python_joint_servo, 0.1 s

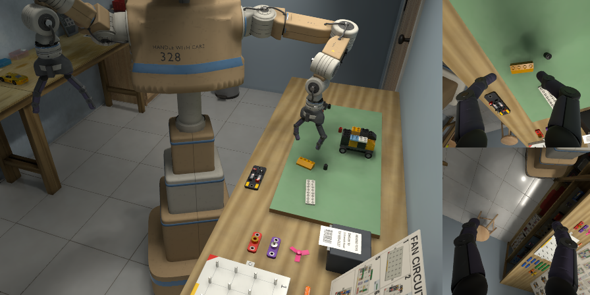R joints -37 147 45 86 -84 42 37, 404 -370 403, 0 0 -100, 0 100 0, 126, tips 0 -74 146, 0 74 147. L joints 71 74 -86 119 -79 -12 -10, 267 422 116, -1 0 -100, 80 60 -1, 72, tips 0 45 146, 0 -44 146. Torso joints 586. Base. Camera 1369 -84 892, -81 13 -57, 16 99 0
right.servo_j([-0.646, 2.557, 0.779, 1.498, -1.461, 0.732, 0.652])
right.gripper.move(0.126)
right.move_thumb(0.000, -0.074, 0.146)
right.move_index(0.000, 0.074, 0.147)
left.servo_j([1.231, 1.297, -1.509, 2.084, -1.377, -0.207, -0.167])
left.gripper.move(0.072)
left.move_thumb(0.000, 0.045, 0.146)
left.move_index(0.000, -0.044, 0.146)
torso.move(0.586)
base.move(0.000, 0.000, 0.000)

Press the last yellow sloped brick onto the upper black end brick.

right.servo_j([-0.642, 2.558, 0.778, 1.498, -1.465, 0.735, 0.649])
left.servo_j([1.221, 1.210, -1.584, 1.966, -1.290, -0.247, -0.123])
torso.move(0.584)
